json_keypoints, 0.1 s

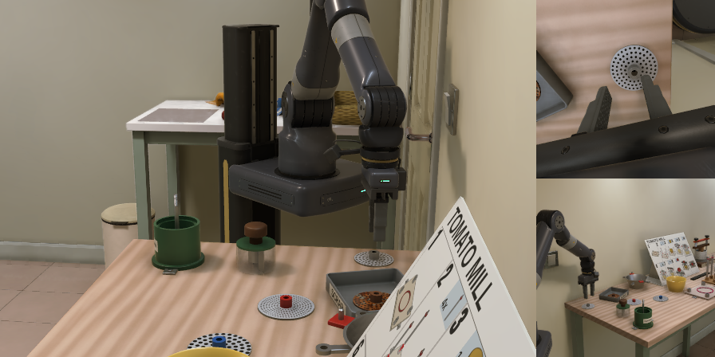R 502 -246 63, 0 0 -100, -77 63 0, 40. Camera 1267 -1150 477, -74 62 -26, 65 76 0
{"arm": {"points": [501.8, -245.2, 182.9, 525.3, -264.7, 63.1, 478.9, -226.5, 62.8]}}

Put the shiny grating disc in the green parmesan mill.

{"arm": {"points": [491.6, -233.8, 182.1, 514.6, -252.8, 62.1, 468.1, -214.6, 62.2]}}
